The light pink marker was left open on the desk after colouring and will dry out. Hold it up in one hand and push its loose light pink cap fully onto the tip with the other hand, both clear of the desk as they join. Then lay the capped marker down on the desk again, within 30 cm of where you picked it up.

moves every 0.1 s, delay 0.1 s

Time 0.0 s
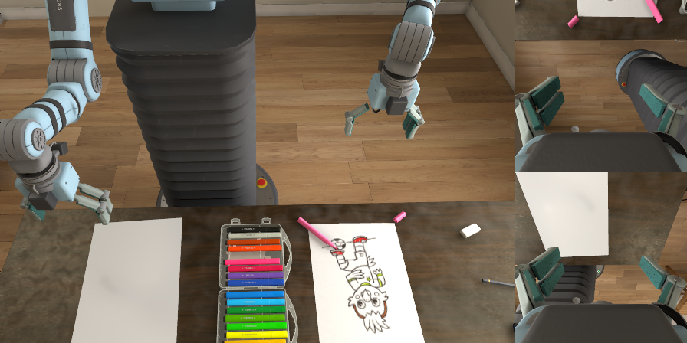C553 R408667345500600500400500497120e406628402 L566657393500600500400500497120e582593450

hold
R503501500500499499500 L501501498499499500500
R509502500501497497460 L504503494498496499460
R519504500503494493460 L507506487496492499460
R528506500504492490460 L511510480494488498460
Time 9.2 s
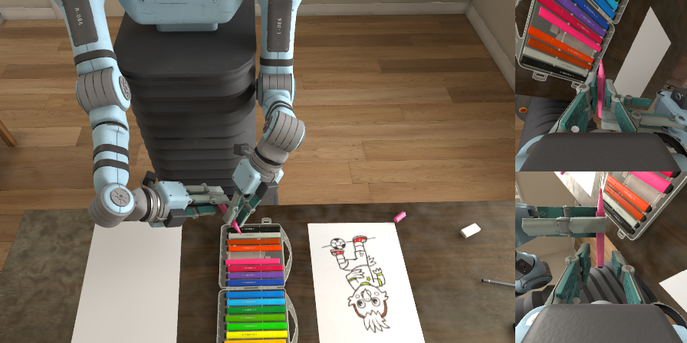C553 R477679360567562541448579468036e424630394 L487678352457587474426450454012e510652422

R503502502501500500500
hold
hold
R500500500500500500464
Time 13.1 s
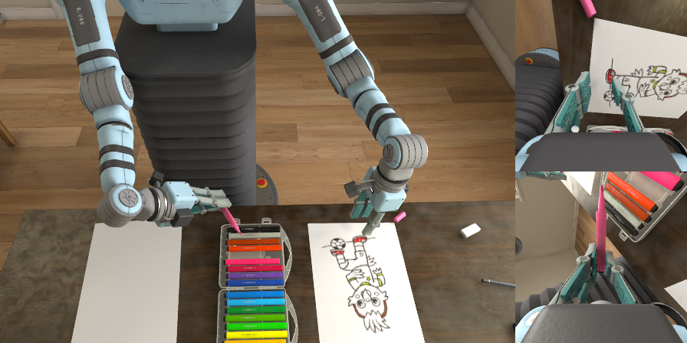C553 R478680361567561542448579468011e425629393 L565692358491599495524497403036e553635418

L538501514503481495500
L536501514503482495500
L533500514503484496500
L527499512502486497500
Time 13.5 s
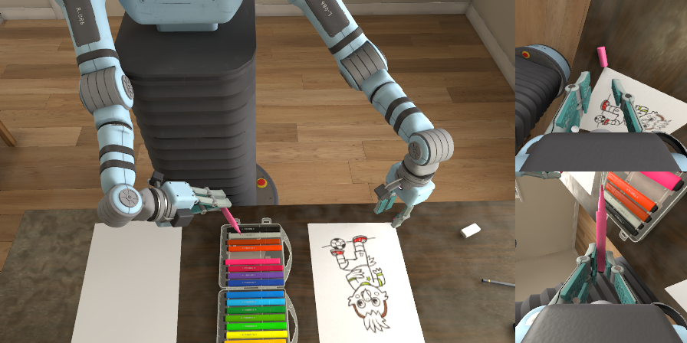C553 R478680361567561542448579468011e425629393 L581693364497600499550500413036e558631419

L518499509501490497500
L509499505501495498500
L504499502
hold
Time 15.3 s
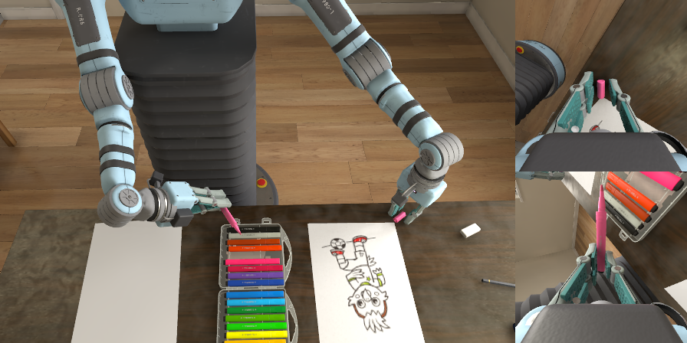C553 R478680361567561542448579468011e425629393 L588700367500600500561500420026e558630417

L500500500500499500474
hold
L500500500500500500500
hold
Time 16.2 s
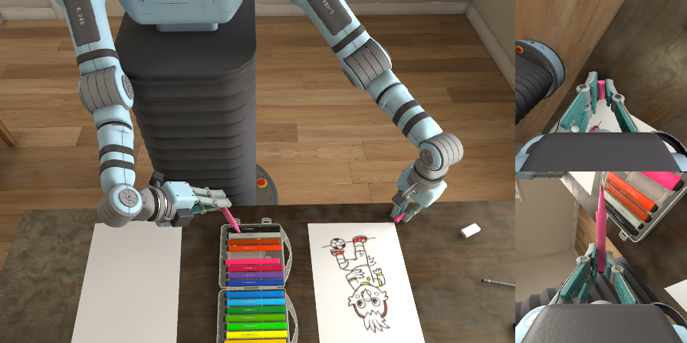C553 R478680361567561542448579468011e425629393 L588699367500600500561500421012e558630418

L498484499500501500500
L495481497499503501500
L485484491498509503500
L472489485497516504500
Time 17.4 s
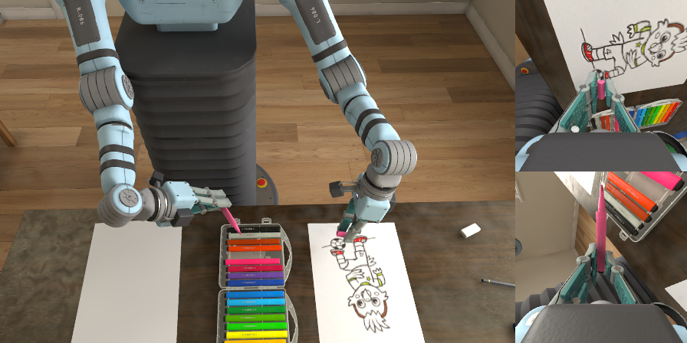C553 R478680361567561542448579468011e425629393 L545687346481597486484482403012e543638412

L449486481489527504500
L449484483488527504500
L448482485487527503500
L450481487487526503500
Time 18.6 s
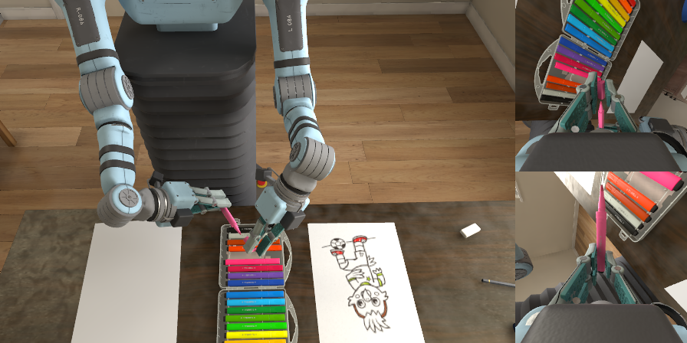C553 R478680361567561542448579468011e425629393 L498677335458587474426450455012e519643408

L498503501
hold
hold
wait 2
L499500502
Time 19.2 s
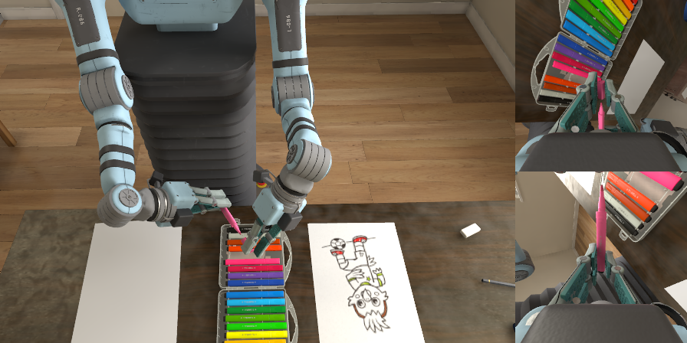C553 R478680361567561542448579468011e425629393 L497678335458587474426450455012e519643408

L498500503
L497500504
L497500505
L496500508
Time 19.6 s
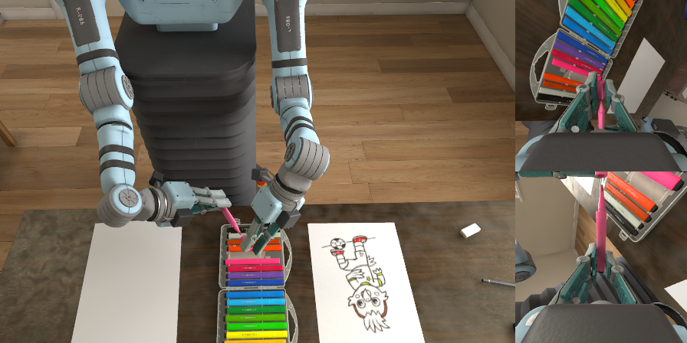C553 R478680361567561542448579468011e425629393 L496678336458587473426450455012e518644410

L494500510
L493500510500500500500
L493500510
L494499509
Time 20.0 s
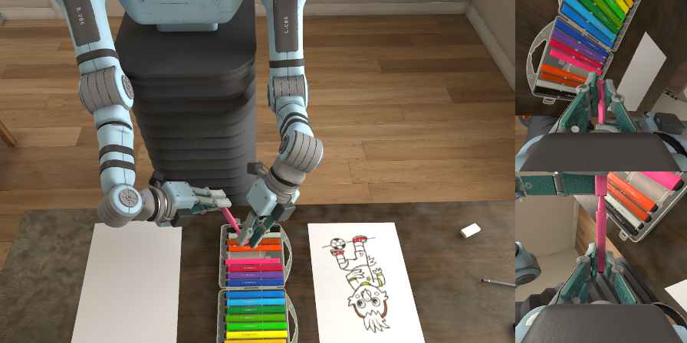C553 R478680361567561542448579468011e425629393 L494678341458587473426450455012e516647413

L495500508
L496500507
L496500506
L496500506
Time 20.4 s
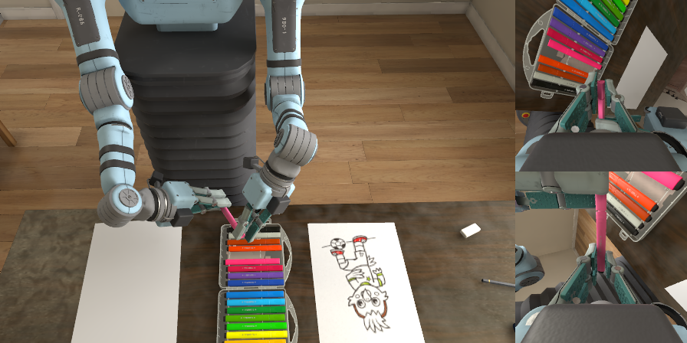C553 R478680361567561542448579468011e425629393 L492678343459587472426450455012e514649416

L495500507
R501500498 L495500507
L495500507
hold
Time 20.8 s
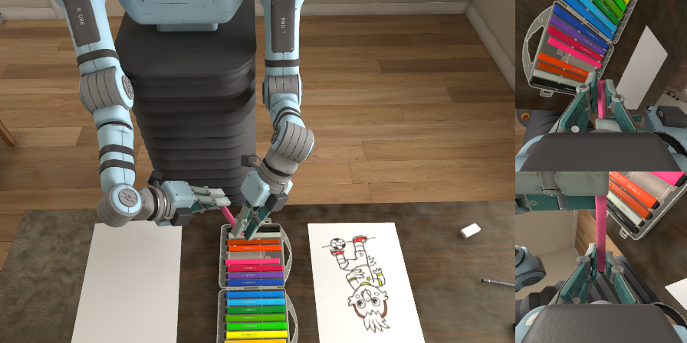C553 R477680362567561543448579468011e424629394 L492678344460587471426450455012e513649417

hold
hold
L498500501
L500500498
L502499497
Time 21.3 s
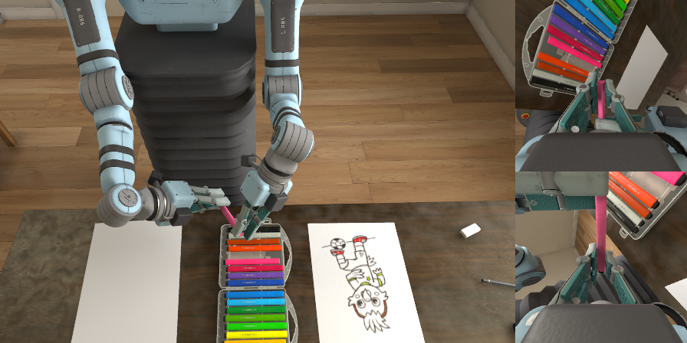C553 R477680362567561543448579468011e424629393 L492678344459587472426450455012e514649416

L502499497
hold
L501500499
hold
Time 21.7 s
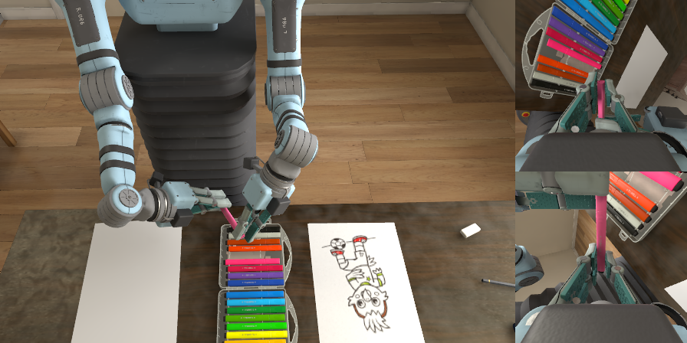C553 R478680361567561542448579468011e425629393 L492678343458587474426450455012e515648415

hold
R499500501500500500524
hold
hold
R500500500
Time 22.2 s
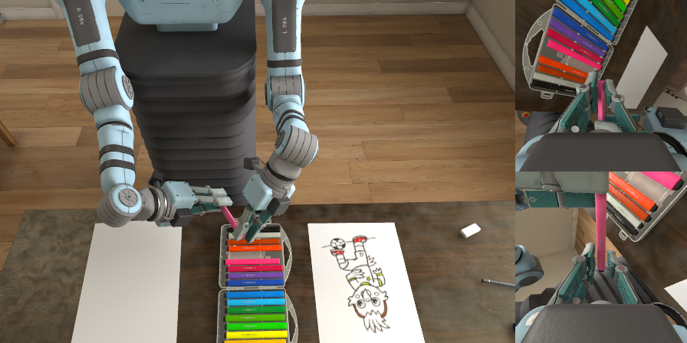C553 R478680361567561542448579468036e425629394 L492678343458587473426450455012e515648415

hold
hold
R500499500
R498497499
R495495497
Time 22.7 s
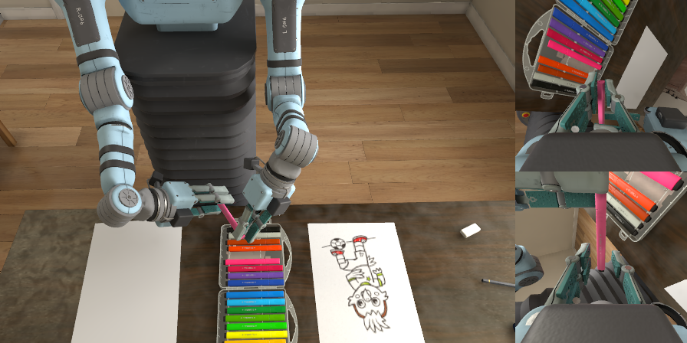C553 R478679361567561542448579468035e424629393 L492678343458587473426450455012e515648415

R489492494 L504502502501498499500
R483490492 L510505504503495498500
R475491493 L520509507507491498500
R468493495 L528512510509488496500
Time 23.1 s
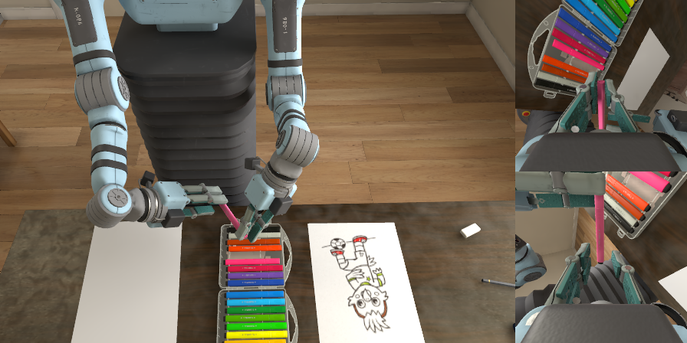C553 R472676358567561542448579468035e420629392 L495680344461588474428453449012e517648416

R467497497500500500500 L531513512510486495500
R469499499 L533512513510485495500
R480500501 L534511513510485494500
R491500501 L534511514510484494500
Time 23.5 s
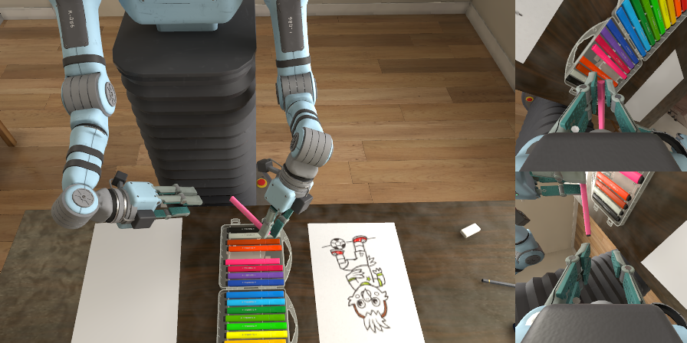C553 R458675357567562541447579468035e413632393 L511686349473594481440468427012e524648418

R498500501 L533510515509484494500
L534509515509484494500
L534507515508484493500
L533506516508484493500
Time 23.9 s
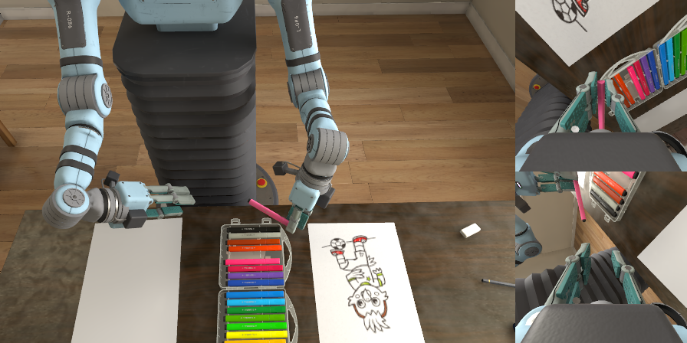C553 R457675357567561541447579468035e413632393 L524689355483598488455481413012e531648421

L533504517508484493500
L532504516507484493500
L530504515506485493500
L527505514505486493500
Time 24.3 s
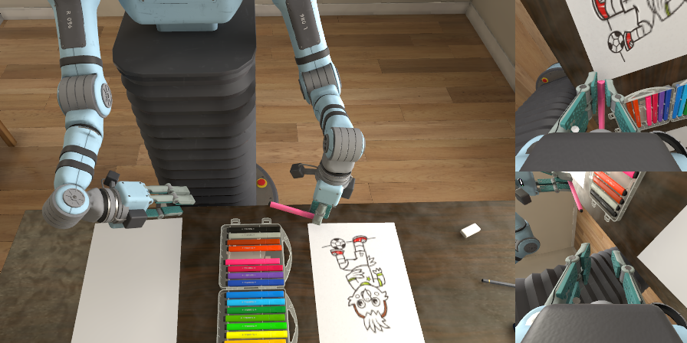C553 R457675357567561542447579468035e413632393 L540692362496600496479496402012e538647423

L518509510504490495500
R500500500 L510513506502495497500
L503514502501498498500
L500513501
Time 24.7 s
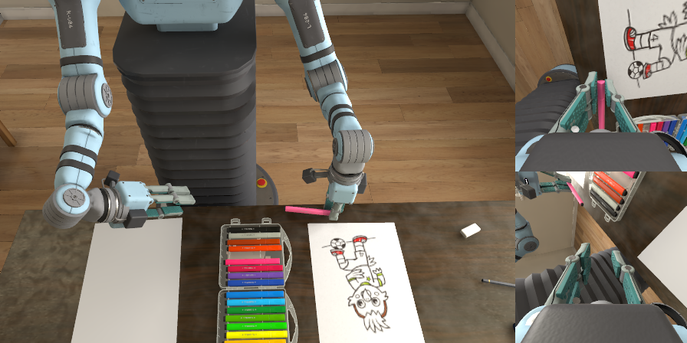C553 R457675357567561542447579468035e413632393 L545697365502600500489500401012e538647425

L499509500
L500505500
hold
hold
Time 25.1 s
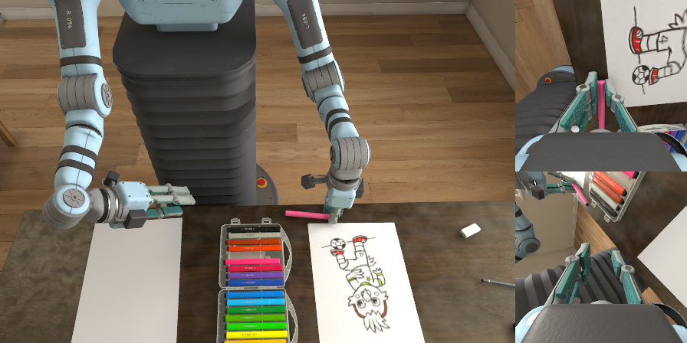C553 R457675357567561542447579468035e413632393 L545700365502600500489501401012e538648425

L500500500
hold
hold
L500500500500500500515
hold
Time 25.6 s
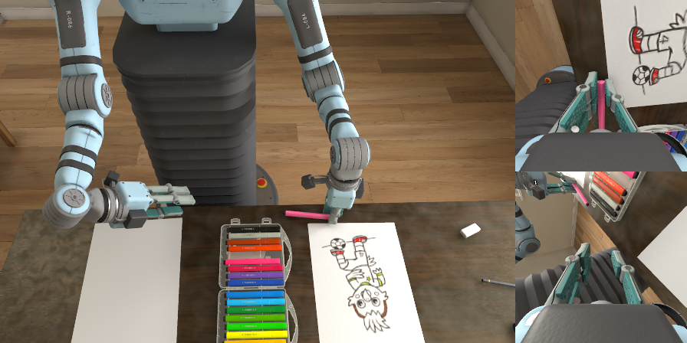C553 R457675357567561542447579468035e413632393 L545700365502600500489500401020e538648425

hold
hold
L500499500
L500494499499500500500
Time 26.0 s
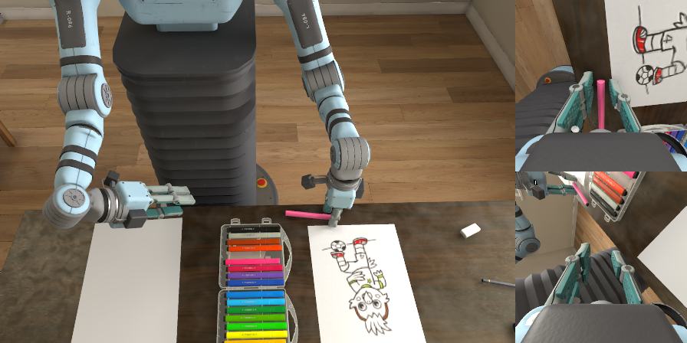C553 R457675357567561542447579468035e413632393 L545699365502600500489500401027e538648425

L501486498498500501500
L501473499497500502500
L500464499496499502529
L499465500496500501500
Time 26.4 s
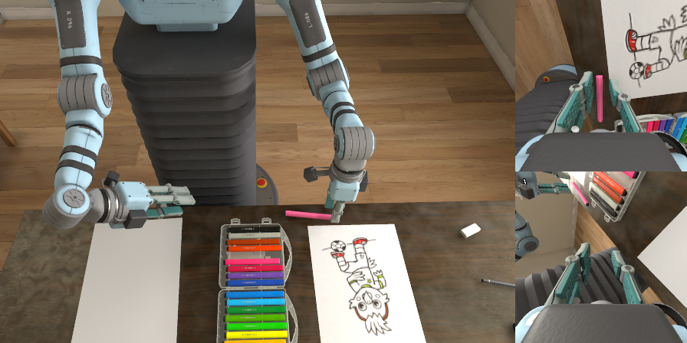C553 R457675357567561542447579468035e413632393 L545689365500600495489495401027e542646426

L499472502497501501500
L499483502
L500493501
hold
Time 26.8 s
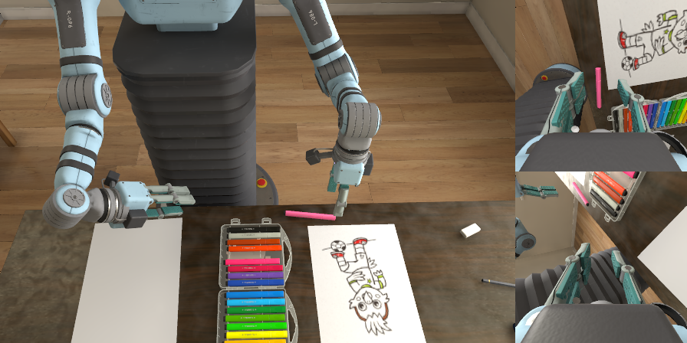C553 R457675357567561542447579468035e413632393 L545681365500600492489492401056e545644426

hold
hold
hold
hold
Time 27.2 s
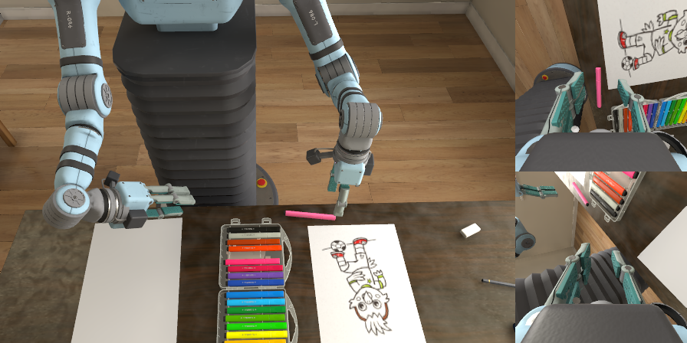C553 R457675357567561542447579468035e413632393 L545681365499600493489493401056e545644426

hold
hold
hold
hold
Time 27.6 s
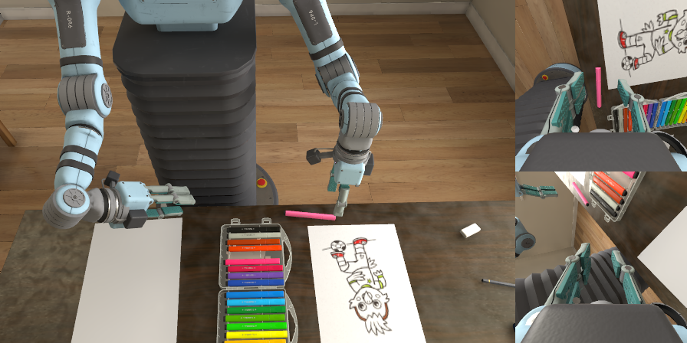C553 R457675357567561542447579468035e413632393 L545681365499600493489493401056e545644426

done
